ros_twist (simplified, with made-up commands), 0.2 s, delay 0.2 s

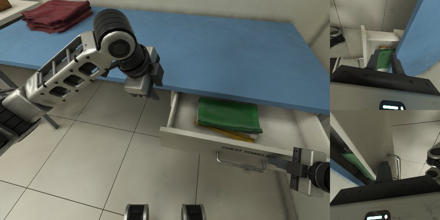R 284 -353 737, 55 22 -81, -84 19 -51, 0. L 433 25 912, 31 -29 -91, 90 -21 38, 34. Base. Head 0 52. Camera 115 0 1222, 62 0 -79, 0 -100 0

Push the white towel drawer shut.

right_twist: {linear: {x: 0.111, y: -0.021, z: -0.001}, angular: {x: -0.11, y: -0.14, z: -0.03}}
right_gripper: {position: 0.000}
left_twist: {linear: {x: 0.000, y: 0.000, z: 0.000}, angular: {x: 0.00, y: 0.00, z: 0.00}}
left_gripper: {position: 0.034}
cmd_vel: {linear: {x: 0.000, y: 0.000}, angular: {z: 0.00}}
head: {pan: 0.00, tilt: 0.00}
